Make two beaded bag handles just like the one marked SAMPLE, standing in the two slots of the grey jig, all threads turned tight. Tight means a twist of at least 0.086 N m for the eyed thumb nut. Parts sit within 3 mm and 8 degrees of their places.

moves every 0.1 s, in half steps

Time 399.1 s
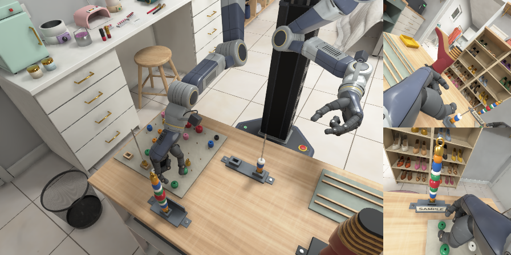C545 R469650348520593468415500448021t515522624i515572625m506543574r490540566l479539559e522611445 L572621362407518468468500595021t515479625i515428625m506456574r490460566l478461560e579616474

R498530494
R497534497
R500528500
R501516502
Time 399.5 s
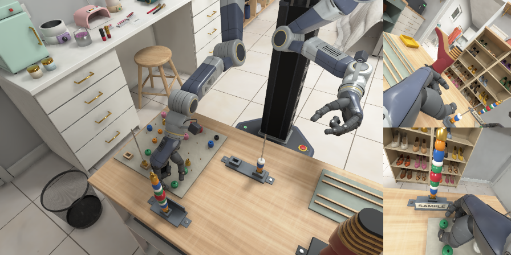C545 R468657347520593468415500448021t515522624i515572625m506543574r490540566l479539559e520611445 L572621362407518468468500595021t515479625i515428625m506456574r490460566l478461560e579616474

hold
hold
Rt500504500i499497500
Ri499496500
Rt500504500i500496500
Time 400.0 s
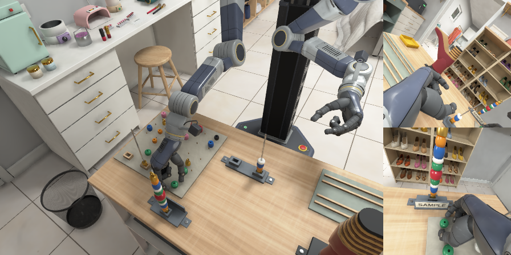C545 R468658347520593468415500448017t515524624i515570625m506543574r490540566l479539559e520611445 L572621362407518468468500595021t515479625i515428625m506456574r490460566l478461560e579616474

Rt500503500i500495500
Rt500503500i500495500
Rt500503500i500495500
Rt500503500i501495500
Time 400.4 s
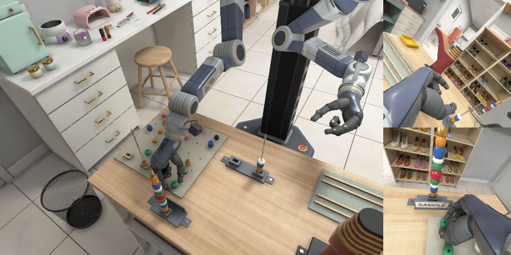C545 R468658347520593468415500448011t515528624i515565625m506543574r490540566l479539559e520611445 L572621362407518468468500595021t515479625i515428625m506456574r490460566l478461560e579616474

Rt500503500i501495500
Rt500501500i500498500
Rt500505499i500494498m500500498r500500499l500500499
Rt501507498m500500497r500500497l501500497
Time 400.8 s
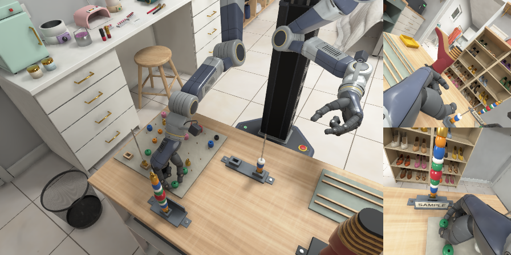C545 R468657347520593468415500448010t515528624i515563626m506544574r490540566l478539559e520611445 L572621362407518468468500595021t515479625i515428625m506456574r490460566l478461560e579616474

Rt501509498i501492498m500500497
Rm500500497r500500497l501501497
Rm500500497r500500497l501501498
Rm500500497l500500498
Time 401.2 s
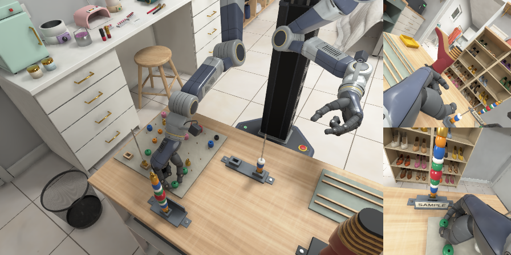C545 R468657347520593468415500448009t515529624i515562626m507544570r490540562l479540555e520611445 L572621362407518468468500595021t515479625i515428625m506456574r490460566l478461560e579616474

R503494501m500500497r500500497l500500498
R503474501
R505450502m500500497r500501498l500501498
R519428505
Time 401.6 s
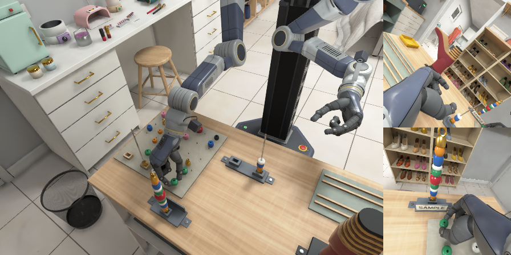C545 R469652347520593468415500448009t515529624i515562626m507544566r490540559l479540553e521611445 L572621362407518468468500595021t515479625i515428625m506456574r490460566l478461560e579616474

R539418510
R562426516m500501499r499501499l500501500e544508502
R582438521
R591446521
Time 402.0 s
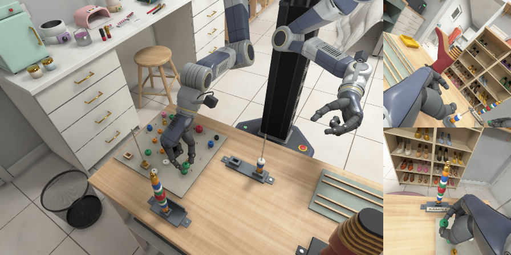C545 R481636350519593468415500448009t515529624i515562626m507545564r490542558l478541552e530613446 L572621362407518468468500595021t515479625i515428625m506456574r490460566l478461560e579616474

R591448521
R591448521
R591448521
R593448521
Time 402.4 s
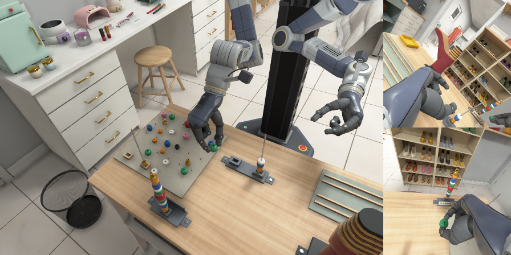C545 R501625355519593468415500448009t515529624i515562626m507545564r490542558l478541552e539615450 L572621362407518468468500595021t515479625i515428625m506456574r490460566l478461560e579616473

R593448521
R591448521
R589448518
R580460504
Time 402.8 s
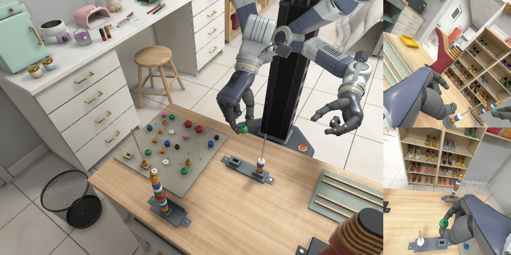C545 R521613359519593468415500448009t515529624i515562626m507545564r490542558l478541552e547614451 L572621362407518468468500595021t515479625i515428625m506456574r490460566l478461560e579616473

R568474487
R548490474
R529502471
R512504482
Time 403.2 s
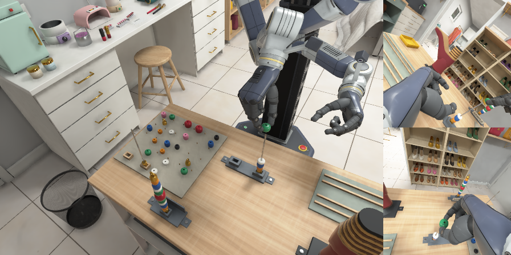C545 R532611354519593468415500448009t515529624i515562626m507545564r490542558l478541552e551610448 L572621362407518468468500595021t515479625i515428625m506456574r490460566l478461560e579616473

hold
hold
hold
R499502503
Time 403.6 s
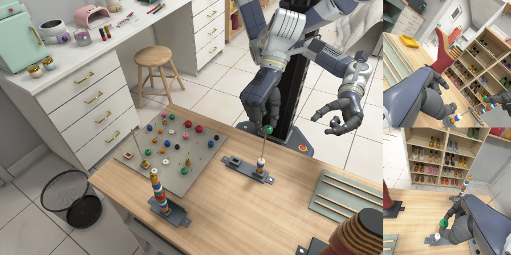C545 R533611354520593468415500448009t515529624i515562626m507545564r490542558l478541552e551610447 L572621362407518468468500595021t515479625i515428625m506456574r490460566l478461560e579616473

R497504503
R497506503
R499506503
R499508503
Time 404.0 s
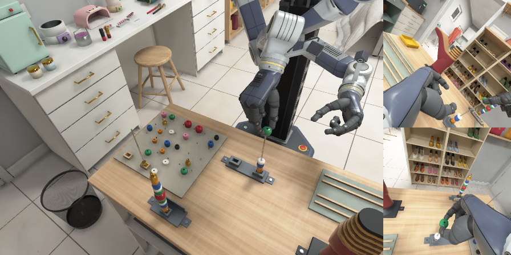C545 R532612354520593468415500448009t515529624i515562626m507545564r490542558l478541552e550611448 L572621362407518468468500595021t515479625i515428625m506456574r490460566l478461560e579616473

R501510502
R501514502
R501518502
R500518504
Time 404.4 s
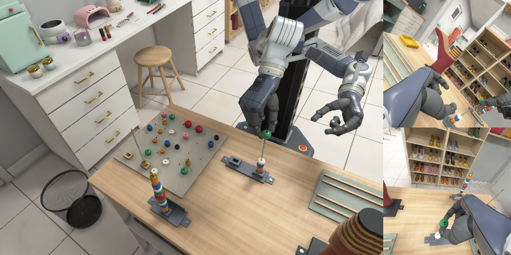C545 R532616354520593468415500448009t515529624i515562626m507545564r490542558l478541552e550612449 L572621362407518468468500595021t515479625i515428625m506456574r490460566l478461560e579616473

R499514503
R501506502
hold
hold
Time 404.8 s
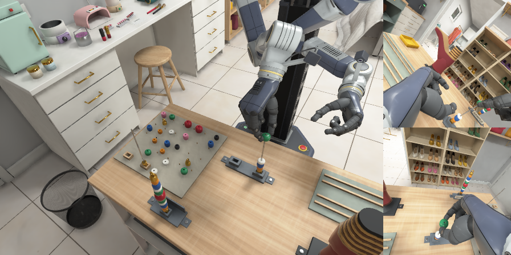C545 R532618354520593468415500448009t515529624i515562626m507545564r490542558l478541552e550613450 L572621362407518468468500595021t515479625i515428625m506456574r490460566l478461560e579616473

R499514503
R499532503
R501550502
R501560502
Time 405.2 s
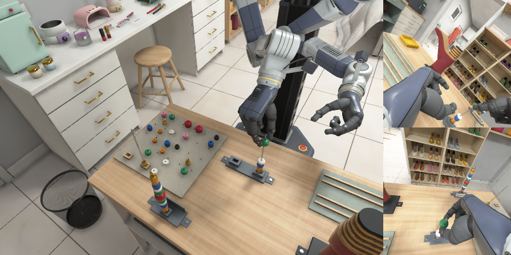C545 R532625354520593468415500448009t515529624i515562626m507545564r490542558l478541552e549616453 L572621362407518468468500595021t515479625i515428625m506456574r490460566l478461560e579616473

R501564502
R501562502
R499548503
R499530503t501506499i501494499
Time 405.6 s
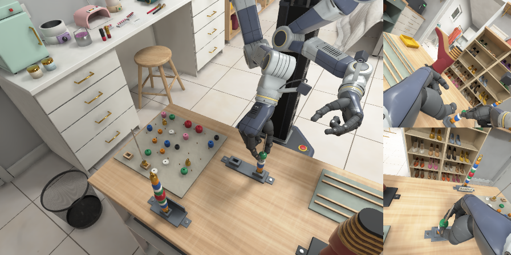C545 R532638354520593468415500448009t515529624i515562626m507545564r490542558l478541552e547620458 L572621362407518468468500595021t515479625i515428625m506456574r490460566l478461560e579616473

R499514503t500502500i500498500
R501502502t500499500i500501500e507498501
Rt500498500i500502500
Rt500497499i500503499
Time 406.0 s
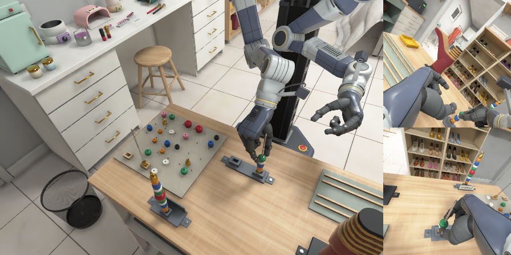C545 R532640354520593468415500448012t515528625i515564626m507545564r490542558l478541552e548620458 L572621362407518468468500595021t515479625i515428625m506456574r490460566l478461560e579616473

Rt500496500i499504500
Rt500495500i499507500m500500502r500500502l500498502
Ri500506500m500497505l500499504
Rm500499504r500499506
